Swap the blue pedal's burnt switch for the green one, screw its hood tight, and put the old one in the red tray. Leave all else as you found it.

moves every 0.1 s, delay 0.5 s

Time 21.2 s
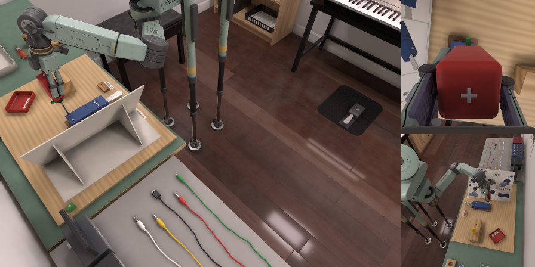C554 R360680434486598484422499562042e452654451

hold
hold
hold
hold
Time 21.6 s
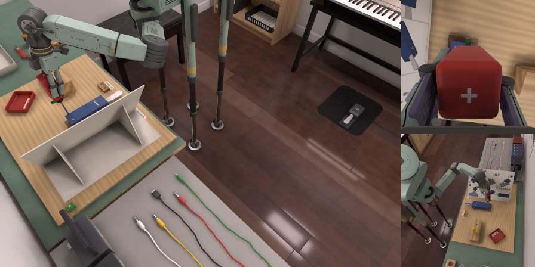C554 R360680434486598484422499562042e452654451

hold
hold
hold
hold
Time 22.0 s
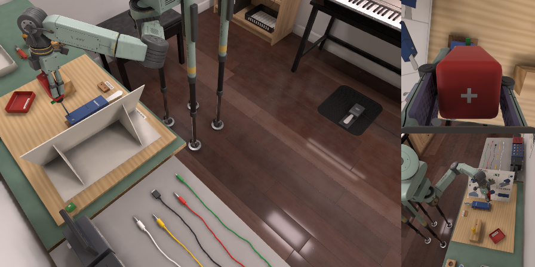C554 R360680434486598484422499562042e452654451

hold
hold
hold
hold
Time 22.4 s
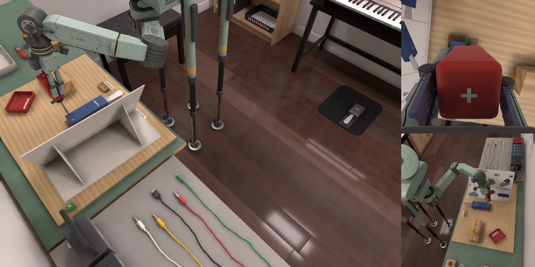C554 R360680434486598484422499562042e452654451

hold
hold
hold
hold
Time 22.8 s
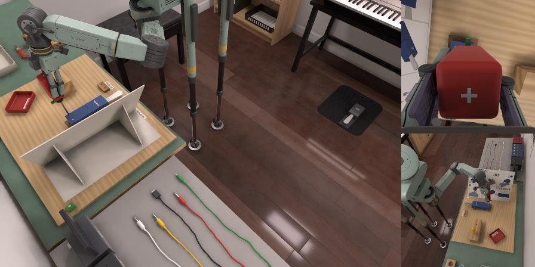C554 R360680434486598484422499562042e452654451

hold
hold
hold
hold
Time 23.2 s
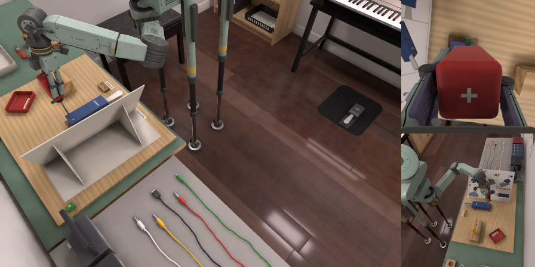C554 R360680434486598484422499562042e452654451

hold
hold
hold
hold
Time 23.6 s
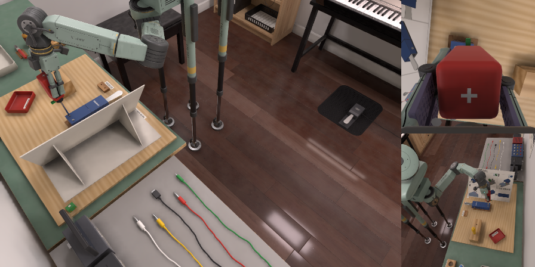C554 R360680434486598484422499562042e452654451

hold
hold
hold
hold
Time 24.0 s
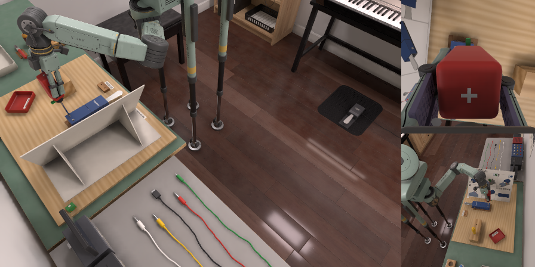C554 R360680434486598484422499562042e452654451

hold
hold
hold
hold
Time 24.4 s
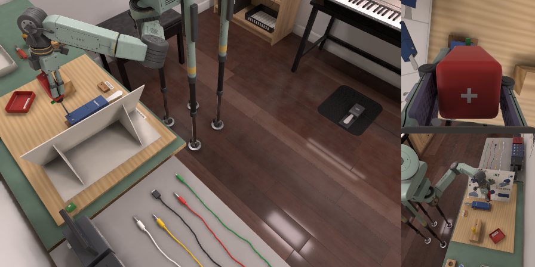C554 R360680434486598484422499562042e452654451

hold
hold
hold
hold
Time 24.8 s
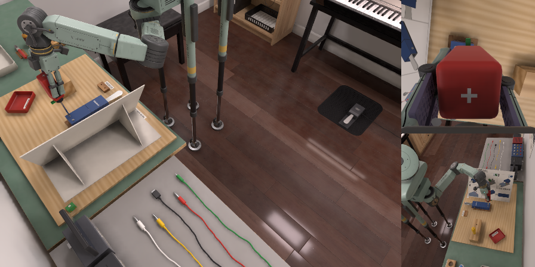C554 R360680434486598484422499562042e452654451

hold
hold
hold
hold
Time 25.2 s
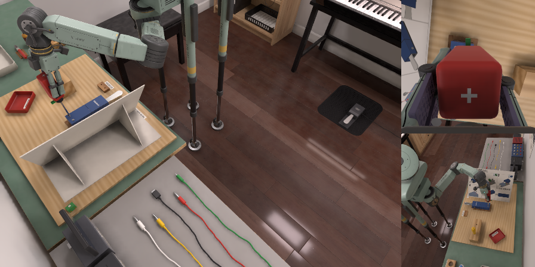C554 R360680434486598484422499562042e452654451

hold
hold
hold
hold
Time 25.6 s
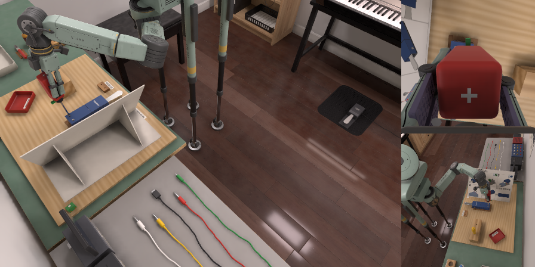C554 R360680434486598484422499562042e452654451

hold
hold
hold
hold
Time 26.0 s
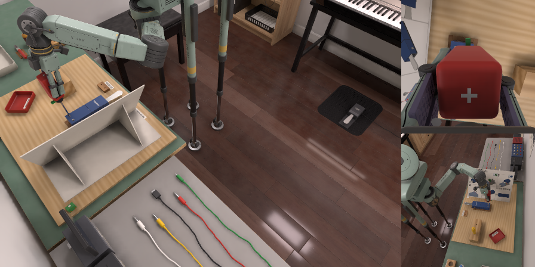C554 R360680434486598484422499562042e452654451

hold
hold
hold
hold
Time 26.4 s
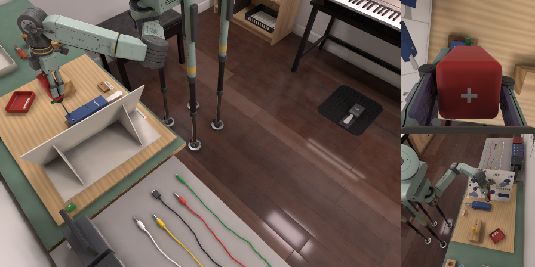C554 R360680434486598484422499562042e452654451

hold
hold
hold
hold
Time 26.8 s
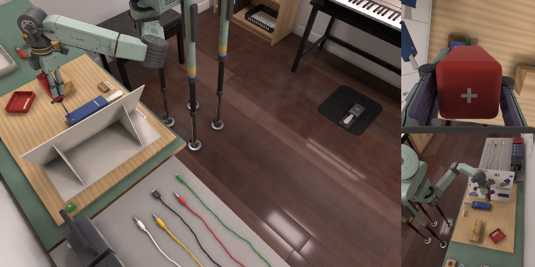C554 R360680434486598484422499562042e452654451

hold
R499502499
R499500499
R500499500
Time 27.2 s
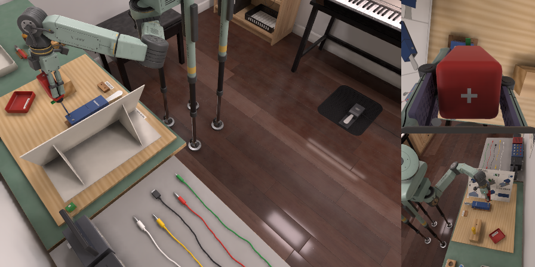C554 R360680434486598484422499562042e452654451

R501498501
R501495501
R502492500
R505493496
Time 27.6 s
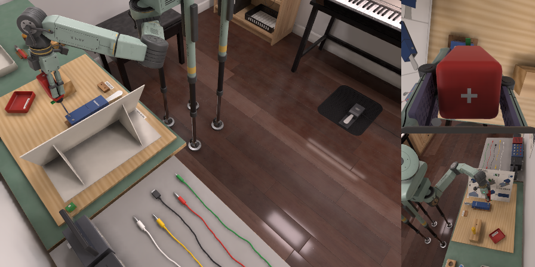C554 R360680433487598484422499562042e452654451

R508496491
R510499487
R511500487
R507500491
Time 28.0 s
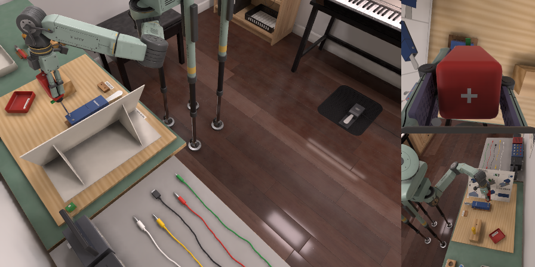C554 R360679434486598484422499562042e452654451

hold
hold
hold
R501503501499499500500
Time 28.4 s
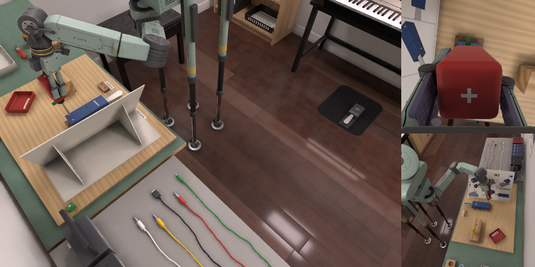C554 R364678429487598485422499562042e454654451

R502508502
R501510501
R500509500
R500508500
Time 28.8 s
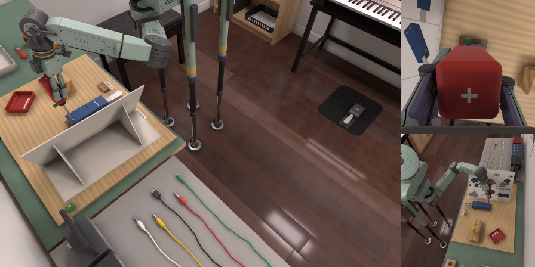C554 R365678428487598485422499562042e455654451

hold
hold
hold
hold
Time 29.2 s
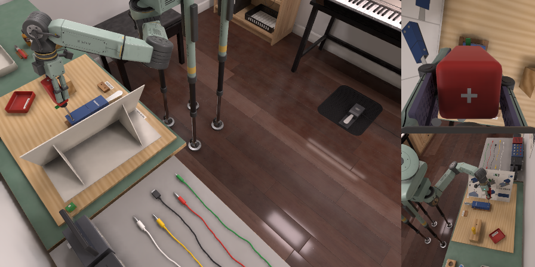C554 R365681428486598483421499561042e456656451

hold
hold
R500508499
hold
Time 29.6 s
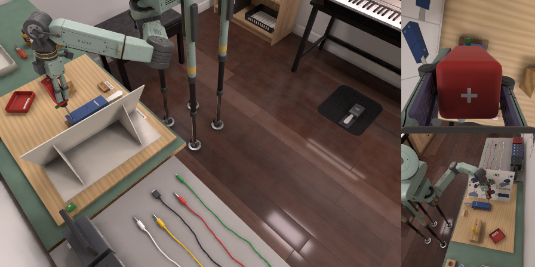C554 R365681428486598483421499561042e456656451

hold
R499508499
hold
hold
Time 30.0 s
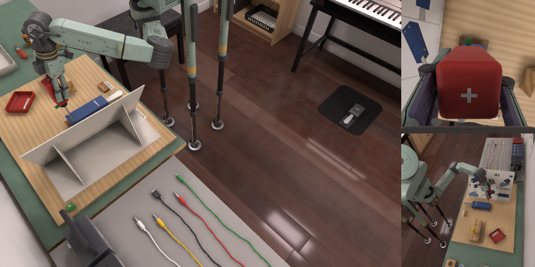C554 R365680428486598483421499561042e456656451

R500508499
hold
hold
hold
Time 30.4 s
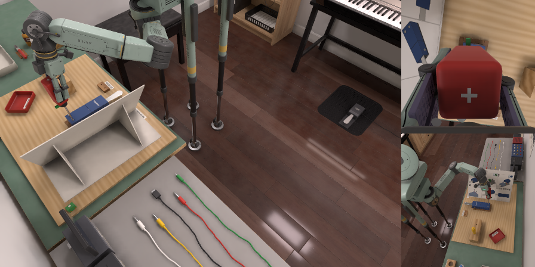C554 R365680428486598483421499561042e456656451

hold
R499508499
hold
hold
